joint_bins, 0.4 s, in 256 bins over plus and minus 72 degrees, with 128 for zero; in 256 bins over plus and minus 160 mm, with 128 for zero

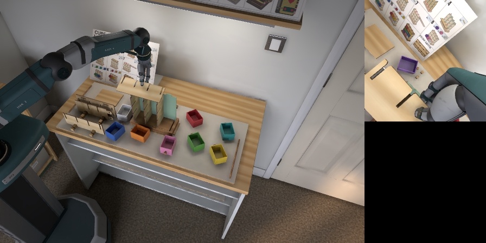R joints -63 65 36 75 -32, 364 586 262, 8 -54 -84, -4 83 -55, 3, tips 14 38 124, 21 56 126, 4 56 126. Torso joints 758. Base. Camera 834 -258 1108, -19 62 -76, 94 33 3

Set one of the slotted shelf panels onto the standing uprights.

128 128 129 127 128 6 127 121 130 129 135 131 128 132 130 128 128 128 128
